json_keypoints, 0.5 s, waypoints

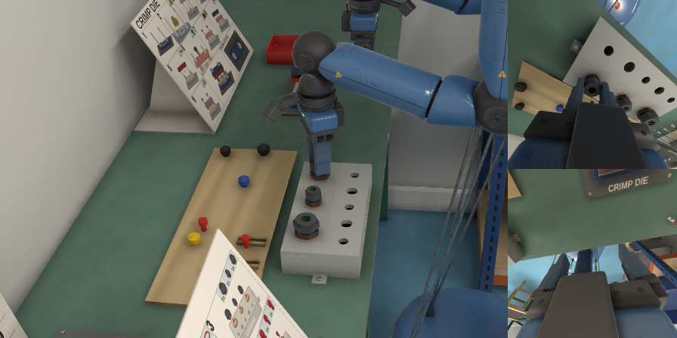R 315 -159 130, 0 0 -100, 0 -100 0, 94. L 372 142 74, 0 0 -100, -41 91 0, 31. Base. Camera 181 1307 857, 22 -80 -55, -97 -21 -8
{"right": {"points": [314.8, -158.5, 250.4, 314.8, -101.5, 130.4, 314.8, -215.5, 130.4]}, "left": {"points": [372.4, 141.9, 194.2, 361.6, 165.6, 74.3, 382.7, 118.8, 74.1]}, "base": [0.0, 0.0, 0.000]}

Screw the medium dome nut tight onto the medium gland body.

{"right": {"points": [315.2, -158.5, 250.3, 315.1, -101.5, 130.3, 315.1, -215.5, 130.3]}, "left": {"points": [372.4, 141.9, 194.0, 372.8, 152.6, 74.0, 371.7, 131.9, 74.0]}, "base": [0.0, -0.2, 0.000]}
